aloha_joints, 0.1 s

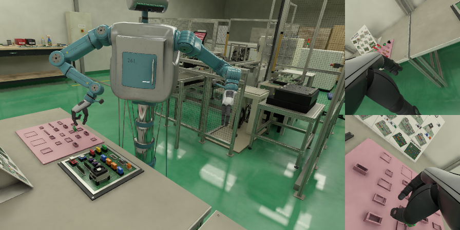R joints 36 59 -102 125 -3 -93 136, 249 -310 77, 4 -3 -100, 71 -70 5, 12, tips 15 28 124, 15 65 126, 6 43 74. L joints -50 42 49 124 64 -59 -6, 256 491 229, 0 0 -100, -100 0 0, 96, tips 15 12 123, 21 -106 124, 4 -106 125. Torso joints 504. Base. Camera 1247 417 622, -91 -17 -38, -21 98 6
[-0.869, 0.731, 0.852, 2.170, 1.111, -1.028, -0.102, 1.00, 0.015, 0.012, 0.123, 0.021, -0.106, 0.124, 0.004, -0.106, 0.125, 0.623, 1.023, -1.785, 2.189, -0.058, -1.630, 2.366, 0.12, 0.015, 0.028, 0.124, 0.015, 0.065, 0.126, 0.006, 0.043, 0.074, 0.504, 0.000, 0.000, 0.000]

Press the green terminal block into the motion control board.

[-0.869, 0.731, 0.851, 2.170, 1.109, -1.028, -0.101, 1.00, 0.015, 0.012, 0.123, 0.021, -0.106, 0.124, 0.004, -0.106, 0.125, 0.578, 1.133, -1.813, 2.175, -0.116, -1.536, 2.433, 0.12, 0.015, 0.028, 0.125, 0.015, 0.066, 0.126, 0.006, 0.043, 0.074, 0.505, 0.000, 0.000, 0.000]
